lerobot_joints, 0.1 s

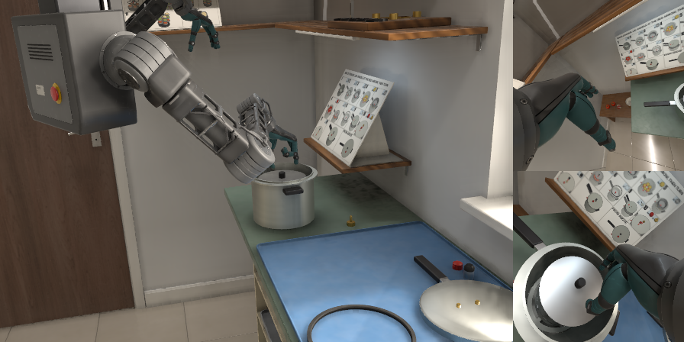R joints 35 21 -50 95 5 -87 61, 581 -113 200, 0 -5 -100, 96 -26 1, 47, tips 16 5 122, 15 92 125, 6 43 74, -10 40 66. L joints 72 46 -39 103 57 -102 37, 580 264 563, 0 0 -100, -100 0 0, 96, tips 15 12 123, 21 -106 124, 4 -106 125, -13 -107 122. Torso joints 564. Base. Camera -531 -1239 687, 63 71 -31, 74 -67 -6
{"right_j1.pos": 35.1, "right_j2.pos": 21.0, "right_j3.pos": -50.0, "right_j4.pos": 94.8, "right_j5.pos": 5.4, "right_j6.pos": -86.9, "right_j7.pos": 61.0, "right_grip.pos": 49, "right_thumb_x.pos": 15.6, "right_thumb_y.pos": 5.3, "right_thumb_z.pos": 122.0, "right_index_x.pos": 15.1, "right_index_y.pos": 92.2, "right_index_z.pos": 125.4, "right_middle_x.pos": 6.0, "right_middle_y.pos": 43.3, "right_middle_z.pos": 74.2, "right_ring_x.pos": -9.9, "right_ring_y.pos": 40.3, "right_ring_z.pos": 66.3, "left_j1.pos": 72.3, "left_j2.pos": 46.2, "left_j3.pos": -39.3, "left_j4.pos": 103.4, "left_j5.pos": 57.1, "left_j6.pos": -101.7, "left_j7.pos": 37.3, "left_grip.pos": 100, "left_thumb_x.pos": 15.0, "left_thumb_y.pos": 12.0, "left_thumb_z.pos": 123.1, "left_index_x.pos": 21.1, "left_index_y.pos": -105.6, "left_index_z.pos": 124.2, "left_middle_x.pos": 4.0, "left_middle_y.pos": -106.2, "left_middle_z.pos": 125.3, "left_ring_x.pos": -12.6, "left_ring_y.pos": -106.9, "left_ring_z.pos": 121.5, "t1.pos": 564.4, "forward.pos": 0.0, "left.pos": 0.0, "turn_left.pos": 0.0}

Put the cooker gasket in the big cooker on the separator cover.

{"right_j1.pos": 32.1, "right_j2.pos": 29.0, "right_j3.pos": -47.5, "right_j4.pos": 102.9, "right_j5.pos": 9.1, "right_j6.pos": -87.2, "right_j7.pos": 60.3, "right_grip.pos": 33, "right_thumb_x.pos": 16.0, "right_thumb_y.pos": 16.4, "right_thumb_z.pos": 106.7, "right_index_x.pos": 15.6, "right_index_y.pos": 80.3, "right_index_z.pos": 111.0, "right_middle_x.pos": 6.0, "right_middle_y.pos": 43.5, "right_middle_z.pos": 73.8, "right_ring_x.pos": -9.9, "right_ring_y.pos": 40.4, "right_ring_z.pos": 65.7, "left_j1.pos": 72.3, "left_j2.pos": 46.2, "left_j3.pos": -39.3, "left_j4.pos": 103.4, "left_j5.pos": 57.1, "left_j6.pos": -101.7, "left_j7.pos": 37.4, "left_grip.pos": 100, "left_thumb_x.pos": 15.0, "left_thumb_y.pos": 12.0, "left_thumb_z.pos": 123.1, "left_index_x.pos": 21.1, "left_index_y.pos": -105.6, "left_index_z.pos": 124.2, "left_middle_x.pos": 4.0, "left_middle_y.pos": -106.2, "left_middle_z.pos": 125.3, "left_ring_x.pos": -12.6, "left_ring_y.pos": -106.9, "left_ring_z.pos": 121.5, "t1.pos": 564.2, "forward.pos": -0.2, "left.pos": 0.1, "turn_left.pos": 0.0}
